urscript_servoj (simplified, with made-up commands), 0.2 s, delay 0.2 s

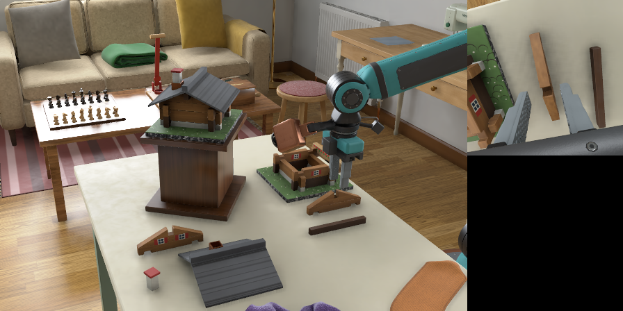R joints 4 -14 123 0 70 -18, 497 -35 84, 0 -1 -100, -23 97 -1, 36. Base. Camera 945 1125 713, -14 -89 -42, -99 16 0
servoj([0.0760, -0.2365, 2.1481, -0.0063, 1.2301, -0.3058])
rq_move(171)
set_base([0.000, 0.000, 0.0000])

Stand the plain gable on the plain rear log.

servoj([0.0726, -0.2003, 2.1992, -0.0065, 1.1433, -0.3104])
set_base([0.000, 0.000, -0.0003])
